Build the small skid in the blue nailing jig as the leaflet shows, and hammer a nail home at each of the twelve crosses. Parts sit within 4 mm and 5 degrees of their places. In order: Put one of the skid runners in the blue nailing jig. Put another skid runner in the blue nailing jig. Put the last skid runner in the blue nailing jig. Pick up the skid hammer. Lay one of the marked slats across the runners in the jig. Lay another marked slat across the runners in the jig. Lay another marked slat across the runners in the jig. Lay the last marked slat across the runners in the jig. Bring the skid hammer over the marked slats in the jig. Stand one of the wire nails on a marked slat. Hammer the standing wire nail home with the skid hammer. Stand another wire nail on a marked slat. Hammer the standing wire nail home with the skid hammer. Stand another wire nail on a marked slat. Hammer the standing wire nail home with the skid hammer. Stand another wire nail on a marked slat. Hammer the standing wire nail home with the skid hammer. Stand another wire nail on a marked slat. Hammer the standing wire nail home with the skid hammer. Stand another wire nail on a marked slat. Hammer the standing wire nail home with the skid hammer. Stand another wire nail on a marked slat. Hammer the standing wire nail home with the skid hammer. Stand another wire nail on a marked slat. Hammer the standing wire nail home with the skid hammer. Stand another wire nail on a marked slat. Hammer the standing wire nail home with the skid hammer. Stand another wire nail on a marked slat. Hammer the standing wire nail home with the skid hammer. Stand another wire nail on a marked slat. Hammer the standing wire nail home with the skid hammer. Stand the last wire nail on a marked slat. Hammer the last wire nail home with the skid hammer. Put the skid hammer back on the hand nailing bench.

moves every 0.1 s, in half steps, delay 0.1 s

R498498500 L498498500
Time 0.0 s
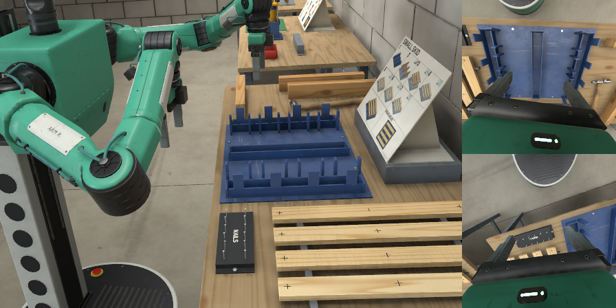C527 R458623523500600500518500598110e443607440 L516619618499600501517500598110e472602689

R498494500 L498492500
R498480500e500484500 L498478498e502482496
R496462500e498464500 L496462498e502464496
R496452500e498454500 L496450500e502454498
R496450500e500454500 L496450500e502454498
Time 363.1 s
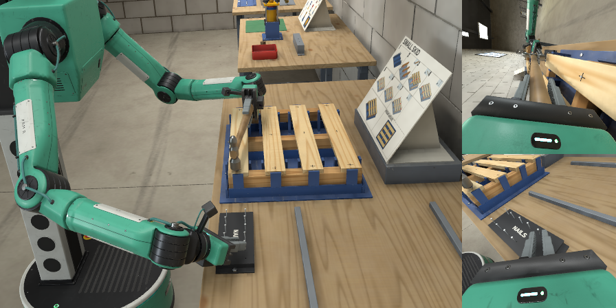C527 R497678485565545561569500427014e381644499 L504652606483515403503599515038e432654704

L498590496536500493500e512488512
L498642496542498493500e504494514
L500406510470500505500e500502486
L498292518440500512500e501502472
L494360514462500505500e505498480
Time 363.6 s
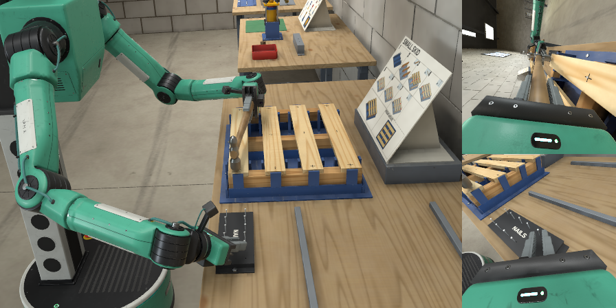C527 R497678485565545561569500428014e381644499 L504642607483504402500600504037e431655703

L494462506e502498488
Le502498494
Le504498492
L498496502496500502500e502502492
Le500502490
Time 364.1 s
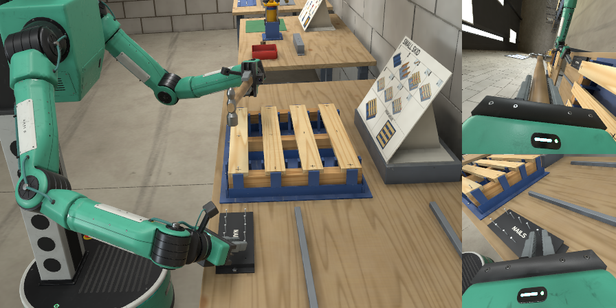C527 R497678485565545561569500428014e381644499 L504625608483491402498600491032e432654701

hold
hold
L500494506492500504500
L504518504500500504500
L502648494542500495500
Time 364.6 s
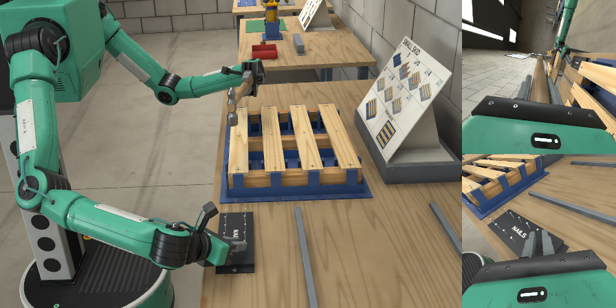C527 R497678485565545561569500428014e381644499 L504625608483490402496600491032e432654701

L500740490572500486500
L498552502514500498500
L496344512456500511500
L496464502502500500500
L496658494554500489500
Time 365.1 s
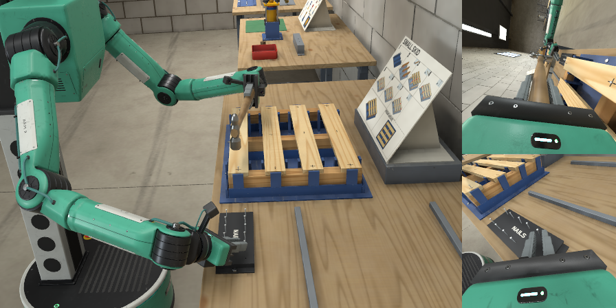C527 R497678485565545561569500428014e381644499 L505634608483498401497600498034e432655702

L498556504516500500500e506494516
L498338514456500509500e508494488
L496466504500500500500e508492504
L494658494552500489500e510490516
L498556502514500500500e500502504
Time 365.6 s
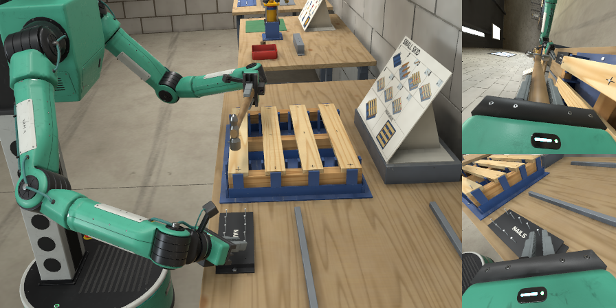C527 R497678485565545561569500428014e381644499 L504646607483514402500599514032e433653703

L500342514452500509500
L498468504498500500500
L496660494554500489500
L496556504516500500500
L498316516444500510500
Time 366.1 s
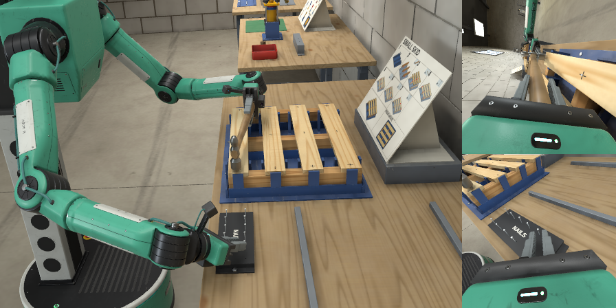C527 R497678485565545561569500427014e381644499 L505653606484519403501598519041e433654704

L496314516448502509500e507494480
L496412510e510492492
Le502500498
hold
L498496504
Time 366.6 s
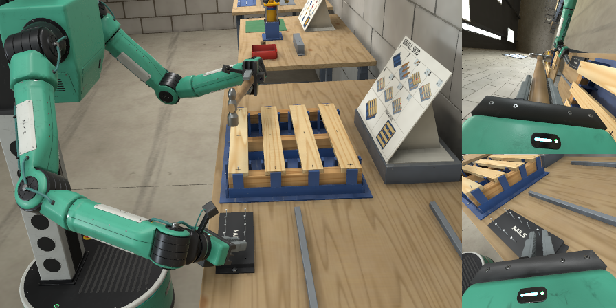C527 R497678485565545561569500428014e381645499 L505625609483492402496600493032e433654701

L502498512492498500500
L506528514500498498500
L502656482542500491500
L491740456570500486500
L494552492510500498500
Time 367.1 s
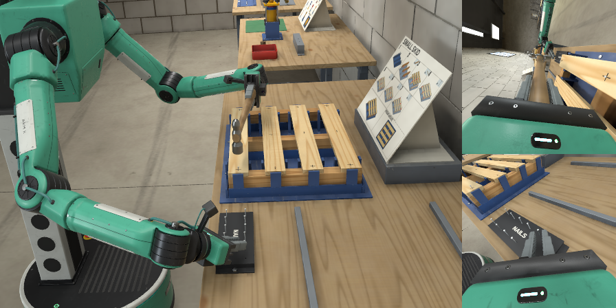C527 R497678485565545561569500427014e381645499 L506647607483514402501599515032e434653703

L501326540446500511500
L505314546454500509500
L498434518486500500500e512486506
L491640470544500493500e508490518
L491732450574500486500e510490510
